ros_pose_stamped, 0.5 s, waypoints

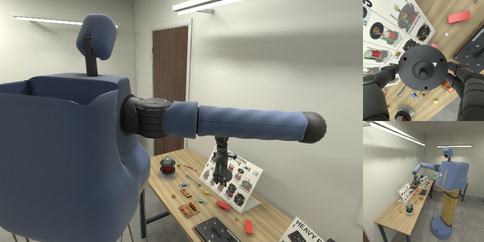R 499 -515 1077, 15 -10 -98, -97 20 -16, 112, tips 0 -70 177, 15 65 178, -15 65 178. Base. Camera -627 -502 1780, 92 21 -32, 23 -97 3
pose: {position: {x: 0.4991, y: -0.5151, z: 1.0768}, orientation: {x: -0.628, y: 0.774, z: -0.084, w: 0.026}}
gripper: {position: 0.1120}
thumb: {thumb_x: 0.0000, thumb_y: -0.0697, thumb_z: 0.1766}
index: {index_x: 0.0152, index_y: 0.0648, index_z: 0.1783}
middle: {middle_x: -0.0152, middle_y: 0.0648, middle_z: 0.1779}
base: {forward: 0.0000, left: 0.0000, turn_left: 0.000}

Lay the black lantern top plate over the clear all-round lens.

pose: {position: {x: 0.6109, y: -0.3648, z: 1.1010}, orientation: {x: -0.407, y: 0.903, z: -0.085, w: 0.109}}
gripper: {position: 0.0970}
thumb: {thumb_x: 0.0000, thumb_y: -0.0477, thumb_z: 0.1769}
index: {index_x: 0.0152, index_y: 0.0472, index_z: 0.1784}
middle: {middle_x: -0.0152, middle_y: 0.0451, middle_z: 0.1780}
base: {forward: 0.0001, left: 0.0000, turn_left: 0.001}
